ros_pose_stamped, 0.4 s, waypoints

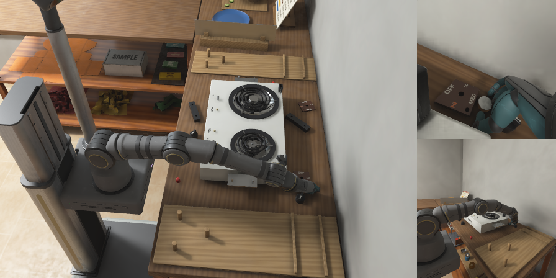R 741 16 -1, 9 38 -92, 99 -16 3, 25, tips 13 13 90, 13 65 92, 5 37 62. Base. Camera 480 -794 1140, -6 67 -74, 100 9 0
pose: {position: {x: 0.7412, y: 0.0164, z: -0.0009}, orientation: {x: -0.743, y: -0.639, z: -0.161, w: 0.118}}
gripper: {position: 0.0250}
thumb: {thumb_x: 0.0135, thumb_y: 0.0135, thumb_z: 0.0903}
index: {index_x: 0.0134, index_y: 0.0654, index_z: 0.0917}
middle: {middle_x: 0.0051, middle_y: 0.0368, middle_z: 0.0621}
base: {forward: 0.0000, left: 0.0000, turn_left: 0.000}

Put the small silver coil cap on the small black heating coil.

pose: {position: {x: 0.7415, y: 0.0162, z: -0.0021}, orientation: {x: -0.743, y: -0.639, z: -0.161, w: 0.118}}
gripper: {position: 0.0185}
thumb: {thumb_x: 0.0137, thumb_y: 0.0175, thumb_z: 0.0902}
index: {index_x: 0.0134, index_y: 0.0604, index_z: 0.0917}
middle: {middle_x: 0.0048, middle_y: 0.0361, middle_z: 0.0626}
base: {forward: 0.0000, left: 0.0001, turn_left: 0.000}
